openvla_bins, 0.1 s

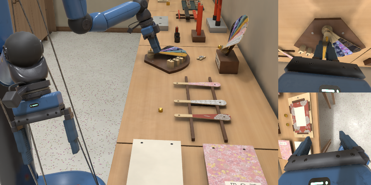R -187 127 721, 23 97 10, -97 23 4, 94. L 86 -204 1625, 37 87 32, 30 -44 85, 17. Base. Camera 1435, 0 -89 -46

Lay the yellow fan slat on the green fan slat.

128 128 128 128 128 128 255 128 128 128 128 128 128 97 128 128 128
